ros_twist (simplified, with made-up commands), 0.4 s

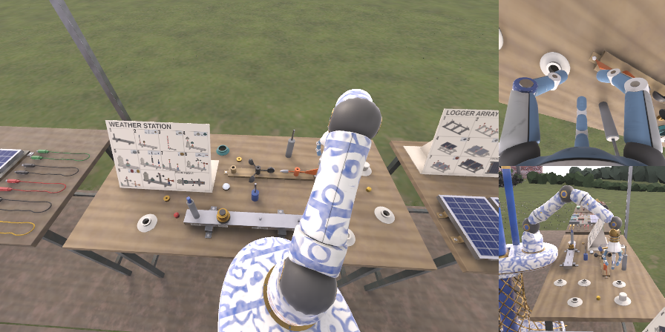R 502 -335 100, -1 1 -100, 35 94 1, 51, tips 0 -33 146, 29 17 146, -29 17 146. Base. Head -14 50. Camera 15 132 754, 62 -16 -77, -25 -97 0

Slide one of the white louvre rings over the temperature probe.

twist: {linear: {x: 0.040, y: -0.136, z: -0.101}, angular: {x: -0.02, y: 0.01, z: -0.31}}
gripper: {position: 0.051}
thumb: {thumb_x: 0.000, thumb_y: 0.000, thumb_z: 0.000}
index: {index_x: 0.000, index_y: 0.000, index_z: 0.000}
middle: {middle_x: 0.000, middle_y: 0.000, middle_z: 0.000}
cmd_vel: {linear: {x: 0.000, y: 0.000}, angular: {z: 0.000}}
head: {pan: 0.00, tilt: 0.00}
